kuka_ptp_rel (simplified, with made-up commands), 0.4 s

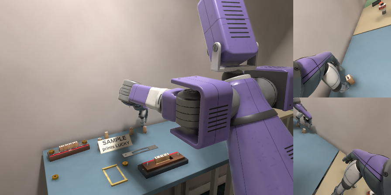R joints 25 81 11 126 -114 71 -144, 450 -351 184, 0 0 -100, 100 0 0, 96, tips 15 -12 123, 21 106 124, 4 106 125, -13 107 122. L joints 118 14 -116 50 121 -35 -22, 685 27 70, 0 0 -100, -69 72 0, 27, tips 15 -18 124, 15 -76 126, 7 -44 74, -10 -41 66. Torso joints 406. Base. Camera -358 575 561, 85 -46 -27, -48 -88 -1

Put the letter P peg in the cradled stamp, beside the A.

L: PTP_REL {A1 -0.51, A2 -0.15, A3 -0.19, A4 0.25, A5 -0.51, A6 0.72, A7 0.50}
L: GRIP(24.3)
L: SET_thumb({thumb_x 0.0, thumb_y -2.9, thumb_z 0.0})
L: SET_index({index_x 0.1, index_y 2.4, index_z 0.0})
